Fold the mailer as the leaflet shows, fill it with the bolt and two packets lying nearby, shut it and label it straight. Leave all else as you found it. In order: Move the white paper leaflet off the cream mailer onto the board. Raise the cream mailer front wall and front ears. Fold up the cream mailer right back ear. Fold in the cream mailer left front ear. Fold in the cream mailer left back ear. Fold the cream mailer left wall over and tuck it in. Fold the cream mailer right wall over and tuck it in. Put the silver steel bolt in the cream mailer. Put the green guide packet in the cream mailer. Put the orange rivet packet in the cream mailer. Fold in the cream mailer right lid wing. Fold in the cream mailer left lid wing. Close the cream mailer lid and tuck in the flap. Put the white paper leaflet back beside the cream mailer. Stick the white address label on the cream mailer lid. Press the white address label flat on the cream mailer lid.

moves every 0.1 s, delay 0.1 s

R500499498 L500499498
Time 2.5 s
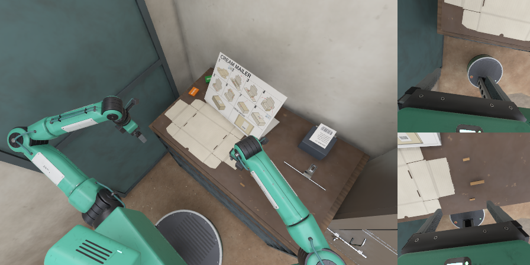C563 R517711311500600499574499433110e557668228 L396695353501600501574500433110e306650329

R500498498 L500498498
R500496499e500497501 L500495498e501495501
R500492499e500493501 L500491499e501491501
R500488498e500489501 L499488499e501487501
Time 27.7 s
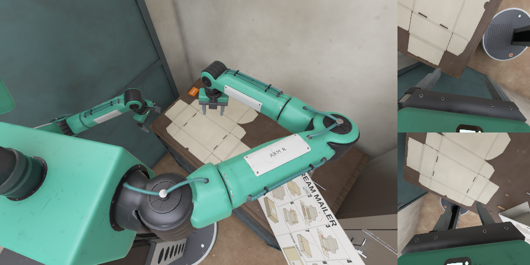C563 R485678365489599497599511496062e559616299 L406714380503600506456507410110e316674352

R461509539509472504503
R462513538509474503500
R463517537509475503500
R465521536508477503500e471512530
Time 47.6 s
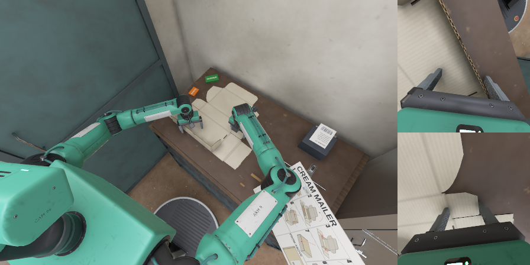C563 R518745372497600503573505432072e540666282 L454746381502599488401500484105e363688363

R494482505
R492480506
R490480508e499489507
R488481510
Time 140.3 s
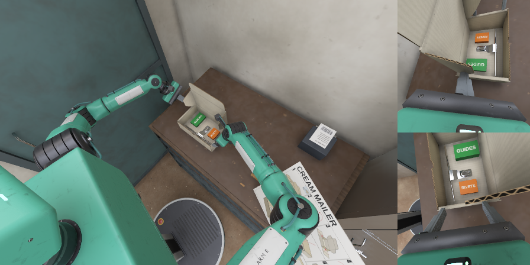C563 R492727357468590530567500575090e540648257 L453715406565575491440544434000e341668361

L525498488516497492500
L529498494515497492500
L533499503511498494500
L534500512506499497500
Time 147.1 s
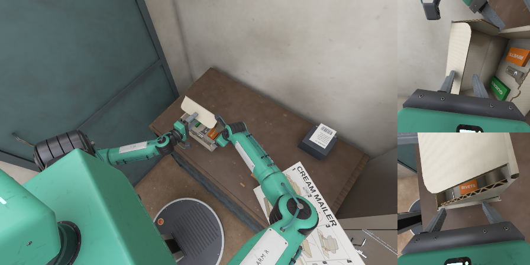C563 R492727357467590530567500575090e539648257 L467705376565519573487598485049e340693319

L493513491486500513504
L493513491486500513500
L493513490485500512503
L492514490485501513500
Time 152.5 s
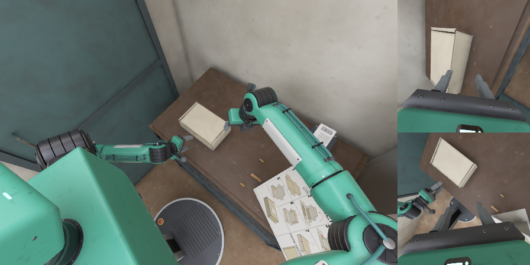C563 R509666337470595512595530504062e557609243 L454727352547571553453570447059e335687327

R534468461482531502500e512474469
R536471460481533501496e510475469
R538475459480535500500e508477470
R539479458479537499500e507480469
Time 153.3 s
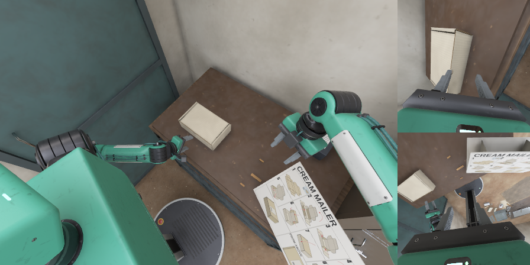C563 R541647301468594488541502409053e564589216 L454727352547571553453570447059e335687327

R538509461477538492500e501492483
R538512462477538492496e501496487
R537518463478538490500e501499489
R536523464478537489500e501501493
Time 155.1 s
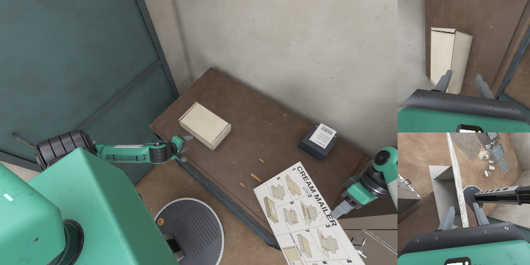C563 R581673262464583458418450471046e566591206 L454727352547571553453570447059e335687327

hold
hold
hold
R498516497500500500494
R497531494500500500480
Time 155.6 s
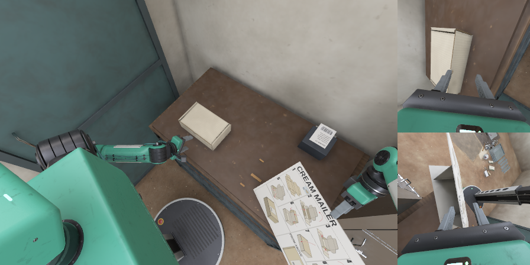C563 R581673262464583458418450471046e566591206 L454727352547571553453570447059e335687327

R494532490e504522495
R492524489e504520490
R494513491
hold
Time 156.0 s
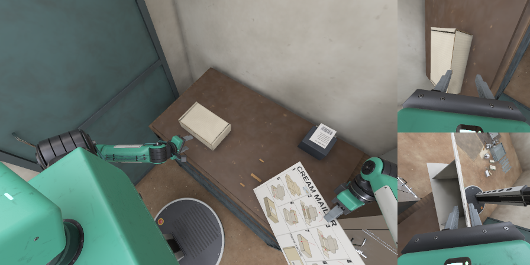C563 R579686259464583458418450471026e568599204 L454727352547571553453570447059e335687327

hold
R498499501501500500475
hold
R499499499
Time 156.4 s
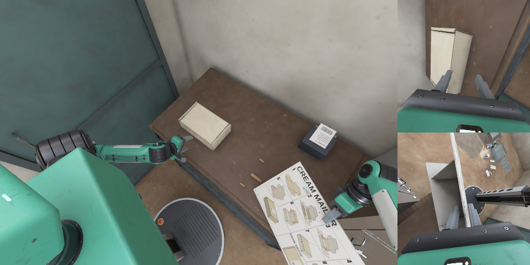C563 R578687259464583458418450471014e568600203 L453727352547571553453570447059e335687327

hold
hold
hold
R499482499499501500500
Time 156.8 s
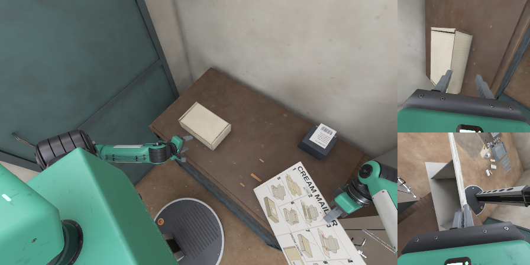C563 R578687259464584459418450471003e568599203 L454727352547571553453570447059e335687327

R498464499499502500500
R495454501500504500500
R491453501500507500500e497479490
R489454502500509500500e496478490
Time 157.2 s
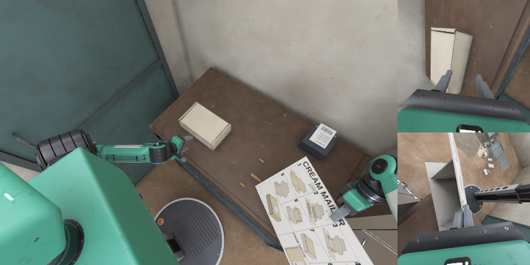C563 R577672259462584460417450475003e567594199 L454727352547571553453570447059e335687327

R489458502500510500500e496482490
R493474501e498491496
R498491500500502501500e499497500
hold
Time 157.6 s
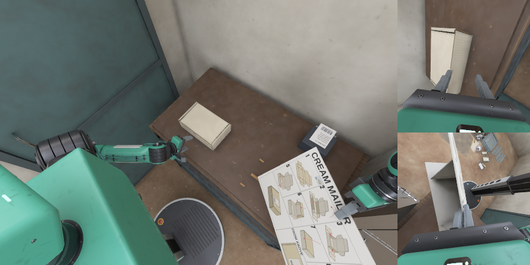C563 R573658260458584465414451484003e566586195 L453727352547571553453570447059e335687327

R499499499
hold
R498498499 B501501506
B502502517
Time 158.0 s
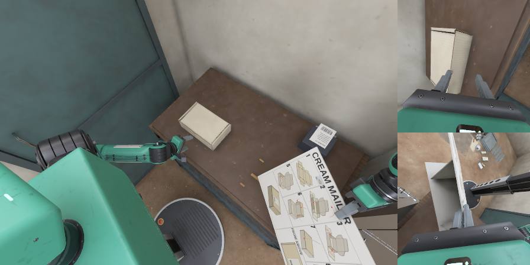C563 R574658260458584465415450484003e565586194 L454727352547571553453570447059e335687327

B503503529
B504504539
B505505549
B505506558
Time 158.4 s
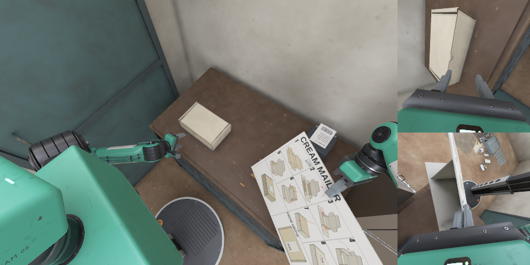C563 R571658277461584461417450476003e569586209 L442727357541571557458570442059e328687322

B506507565
B507507570
B507508574
B507508576
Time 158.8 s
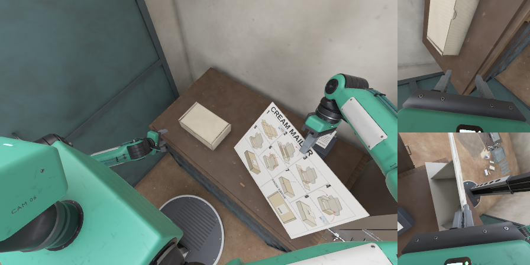C563 R559658312470584454423450459003e571586243 L417727364529571564471570435059e313687306

B507508576
B507508574
B507508570
B506507564
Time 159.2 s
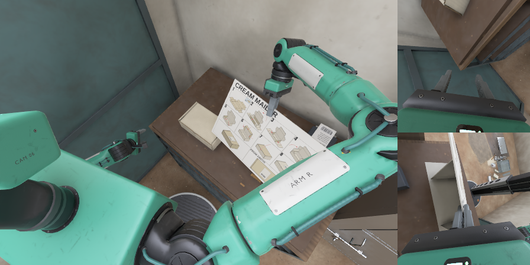C563 R537658348482584448435450443003e565586283 L387727366513571569487570430059e299687285

B505506557
B505505548
B504504538
B503503527
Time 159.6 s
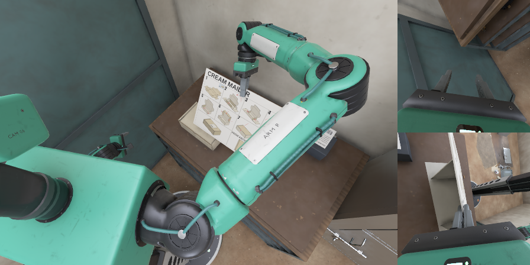C563 R517658370491584446445450433003e555586313 L366727362502571570499570429059e292687267

B501501516
hold
hold
hold
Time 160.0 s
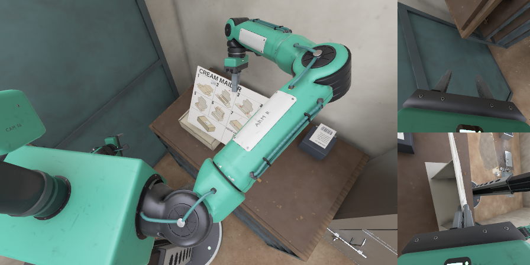C563 R512658375493584446448450431003e550586321 L361727361499571570502570429059e291687261

hold
hold
hold
hold
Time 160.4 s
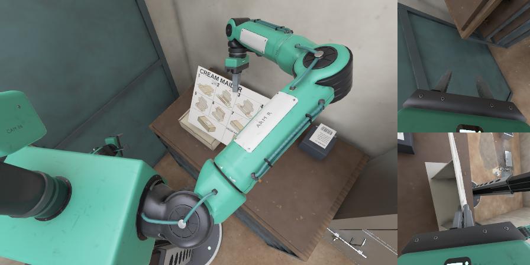C563 R512658375493584446448450431003e550586321 L361727361499571570502570429059e291687261

hold
R500498498499500500500
hold
R505497504501502499500
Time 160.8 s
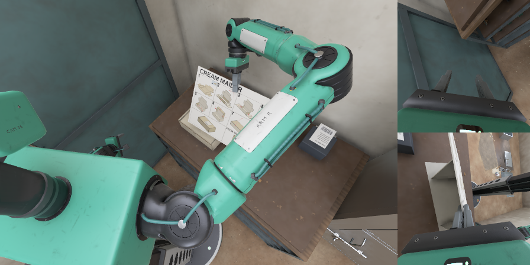C563 R512658374493583445448450431003e550586321 L361727361499571570502570429059e291687261

R519492516505506496500
R531488527507510494500
R535488531507512493500
R530494532507511493500
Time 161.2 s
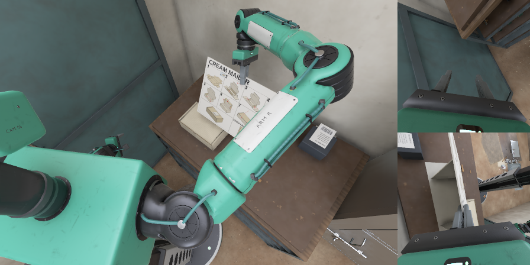C563 R522655383493588453437459434003e550585321 L361727361499571570502570429059e291687261

R516505534505508494500e482505519
R501516534503505497500e475511526
R488524530501502498500
R481528526
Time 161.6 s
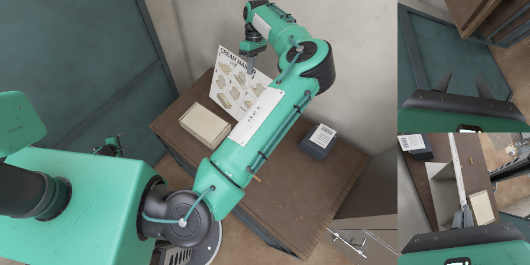C563 R528659398494591460427468439003e544587328 L361727361498571570502570429059e291687261

R479529524
R482528520
R488526513
R493523506
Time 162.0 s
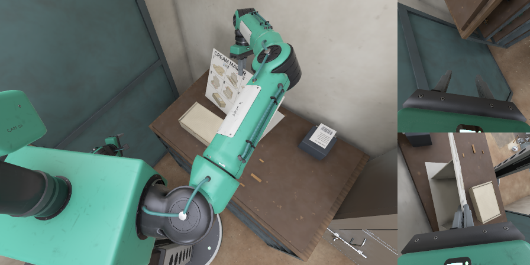C563 R521673409495591459427469439003e533598339 L361727361499571570502570429059e291687261

R497520501
R499515498501500500510e494507504
R499506497501500500506e496502504
R501500499501500499503
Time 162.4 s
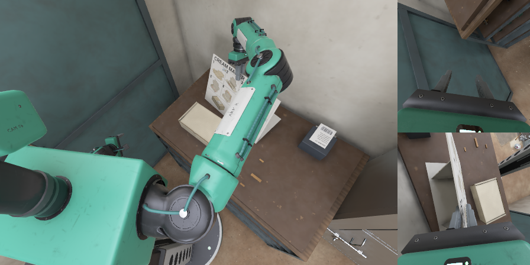C563 R520681410495592460427469439013e530603342 L361727361499571570502570429059e291687261

R506502505504500495500
R512506510507500491511
R514508511509500490500e500503501
R515509511510500490510e503506500
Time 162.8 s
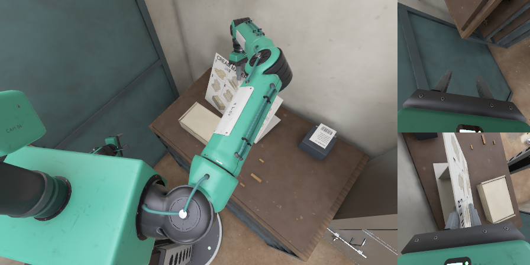C563 R523683413504594467425481437024e529603342 L361727361499571570502570429059e291687261

R515511511510500489500
R513510510508499491511
R507505506504499495500
R504500503
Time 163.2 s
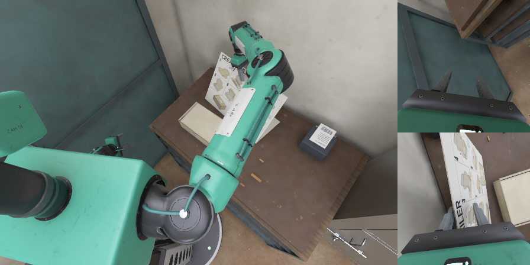C563 R529687418517596478424499435046e530604342 L361727361499571570502570429059e291687261

hold
hold
hold
R500499498
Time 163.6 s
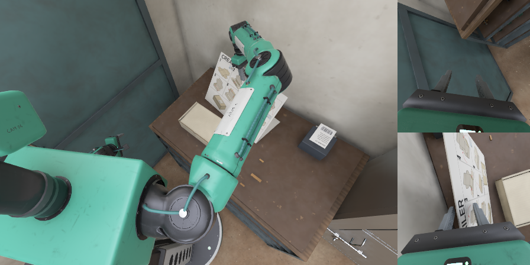C563 R530687419518596479424500435045e530604342 L361727361499571570502570429059e291687261

hold
R500499498
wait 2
R499477499
R501457498501500500503
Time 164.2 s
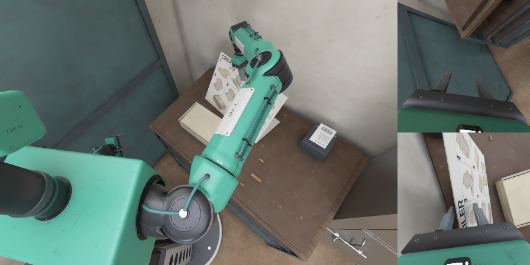C563 R530687419518596479424500435045e530604342 L361727361499571570502570429059e291687261

R512458489501500501500
R525472476501500502504e527479479
R535483469501499502500e537488469
R540489465502499502505e542497464
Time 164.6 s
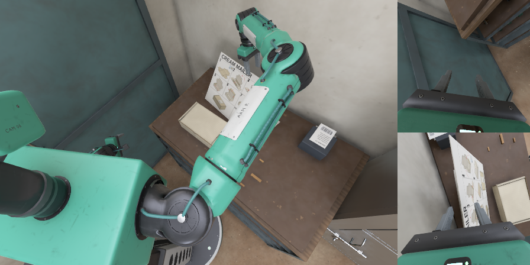C563 R537671412517597481424500435052e538594335 L361727361499571570502570429059e291687261

R542493464502499502500
R541495464502499502505
R540496464501499502500
R540498464501498502506
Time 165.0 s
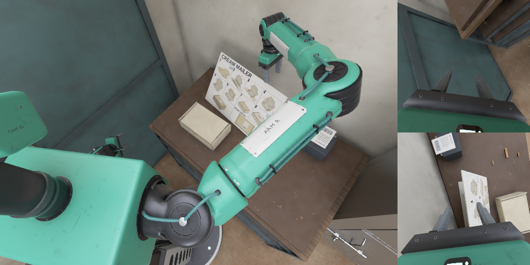C563 R555669396514598484425500434062e556592317 L361727361499571570502570429059e291687261

R540501465502498502500
R540504465502499502506
R541507466502499502500
R541510467502498502507
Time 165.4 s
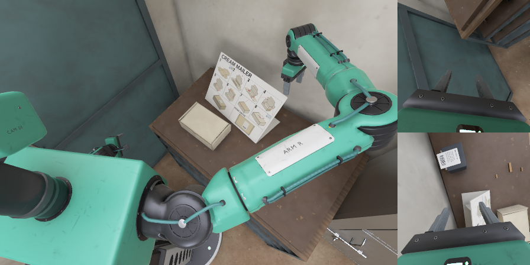C563 R571669382512598487427500432074e567595298 L361727361499571570502570429059e291687262

R539515468502498503500
R537520469502498503507
R536525471503499502500
R535528473503499502507
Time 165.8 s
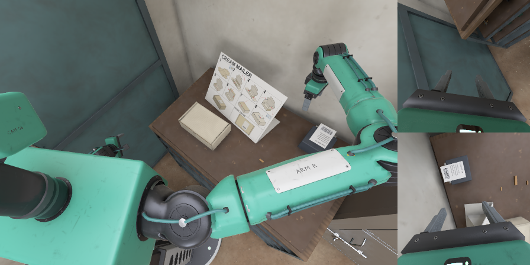C563 R589677368508599491429499430088e574601282 L361727361499571570502570429059e291687262

R532533475502498503500
R529537478503498503506
R525541482503498503500e501512499
R523543485503498502505e499510505
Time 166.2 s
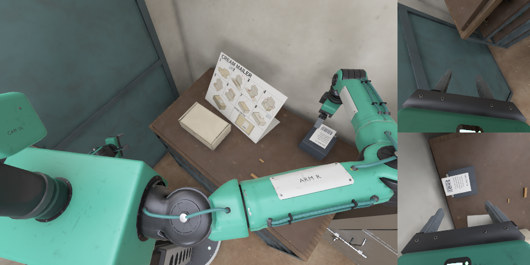C563 R605694356503600496431499428101e576608274 L361727361499571570502570429059e291687262

R518542489503498502500
R514537491502499502500
R508525494501499501500
R503513497501499500500
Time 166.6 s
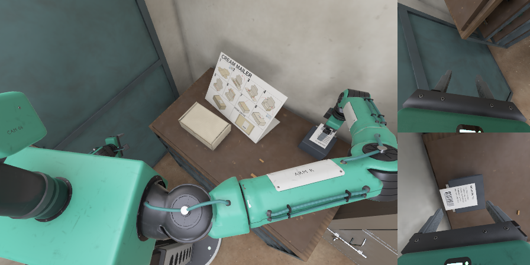C563 R613713352500600499433499426106e575613277 L362727361498571570501570429059e291687262

R501504498
hold
hold
hold
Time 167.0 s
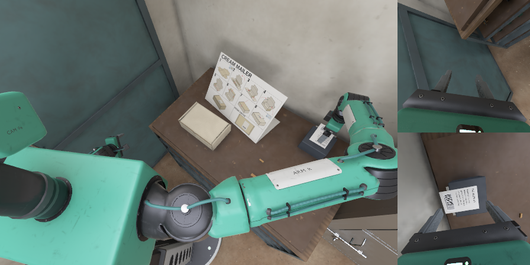C563 R614715351500600500433500426106e575615278 L361727361498571570502570429059e291687262

hold
hold
R498498500
R497498500
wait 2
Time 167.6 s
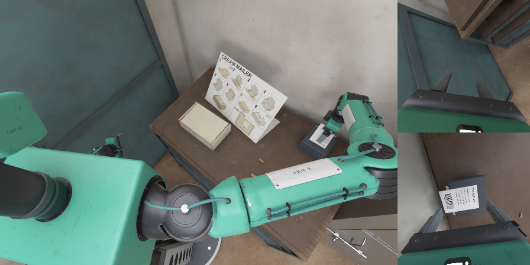C563 R613715352500600500433500426106e575615279 L361727361498571570502570429059e291687262

R499498499
hold
R501503501499500501500
R505510504496500503500
R507516506494500505500
R508518507494500505500
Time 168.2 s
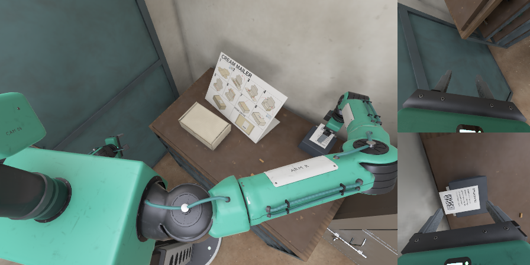C563 R615717352498600497433496426106e574617283 L361727360498571570502570429059e291687262

R505518505496500503500
R501518501
R498512496500500500500
R495502494
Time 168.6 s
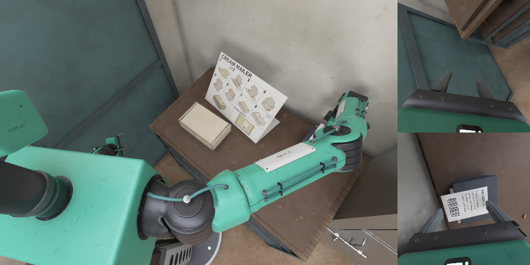C563 R617726355492599491434488426106e568628296 L362727361498571570501570429059e291687262

R495495494
R497490496
R496488496500500499500
R495488495502500498500e507484489
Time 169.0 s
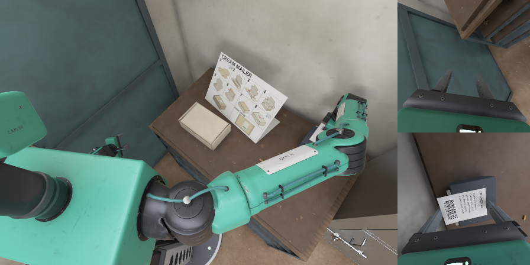C563 R616726354492599492433489426107e569626293 L362727361498571570501570429059e291687261

R496488495504500497500e508483485
R496488495504500497500
R495489495504500497497
R495490496504500497500
